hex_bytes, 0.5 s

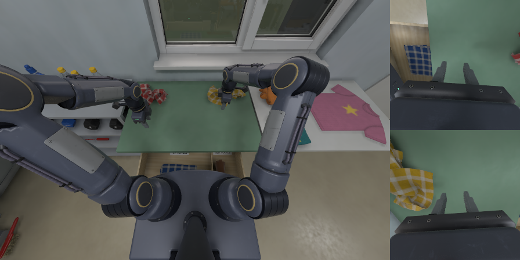R 171 612 528, 0 100 4, -11 4 -99, 40. L -249 570 372, 0 100 0, 0 0 100, 40. Base. Head 0 60. Camera 1481, 0 87 50, 100 0 0

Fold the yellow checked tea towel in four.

90D46291C83E7F988DA28800800800800800800A38800800800800800
